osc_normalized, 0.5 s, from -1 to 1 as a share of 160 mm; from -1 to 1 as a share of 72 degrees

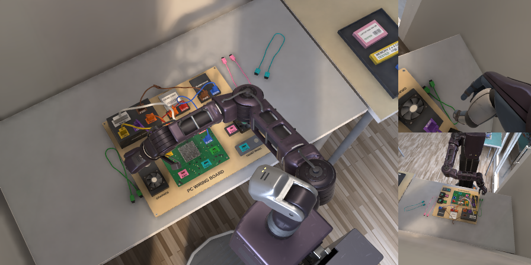R 472 94 183, 25 -19 -95, 15 98 -15, 12, tips 13 22 104, 13 57 106, 6 37 62, -8 34 55, -18 32 50. Base. Camera 12 323 1583, 28 -29 -92, -66 -75 3

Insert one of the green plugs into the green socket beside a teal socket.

[0.077, 0.262, -0.183, 0.170, 0.364, -0.137, 0.71, 0.000, 0.000, 0.000, 0.000, 0.000, 0.000, 0.000, 0.000, 0.000, 0.000, 0.000, 0.000, 0.000, 0.000, 0.000, 0.000, 0.000, 0.000]
